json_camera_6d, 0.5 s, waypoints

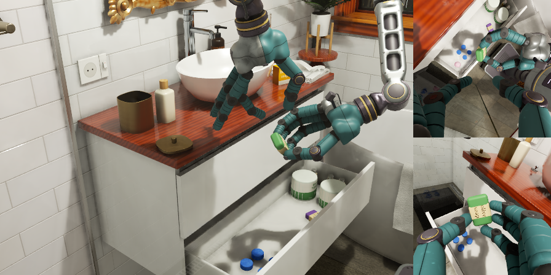R 257 22 1396, -88 42 21, -14 -67 73, 49, tips 0 -40 231, 37 29 234, 0 37 234, -37 7 232. L 188 -88 1249, 29 79 53, 95 -29 -8, 52, tips 0 42 232, 37 -165 206, 0 -38 235, -37 -165 206. Camera 1104, -3 -90 -44
{"right": {"position": [0.257, 0.022, 1.396], "rotation": [-0.452, -0.615, -0.647, -0.143, -0.666, 0.732], "gripper": 0.049, "thumb": [0.000, -0.040, 0.231], "index": [0.037, 0.029, 0.234], "middle": [0.000, 0.037, 0.234], "ring": [-0.037, 0.007, 0.232]}, "left": {"position": [0.188, -0.088, 1.249], "rotation": [-0.093, -0.532, 0.842, 0.952, -0.294, -0.080], "gripper": 0.052, "thumb": [0.000, 0.042, 0.232], "index": [0.037, -0.165, 0.206], "middle": [0.000, -0.038, 0.235], "ring": [-0.037, -0.165, 0.206]}}

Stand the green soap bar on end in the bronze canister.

{"right": {"position": [0.246, -0.007, 1.348], "rotation": [-0.177, -0.538, -0.824, -0.202, -0.800, 0.565], "gripper": 0.034, "thumb": [0.000, -0.030, 0.229], "index": [0.037, 0.024, 0.233], "middle": [0.000, 0.030, 0.233], "ring": [-0.037, 0.007, 0.232]}, "left": {"position": [0.192, -0.078, 1.256], "rotation": [-0.093, -0.533, 0.841, 0.953, -0.293, -0.080], "gripper": 0.052, "thumb": [0.000, 0.041, 0.232], "index": [0.037, -0.164, 0.206], "middle": [0.000, -0.039, 0.235], "ring": [-0.037, -0.164, 0.206]}}
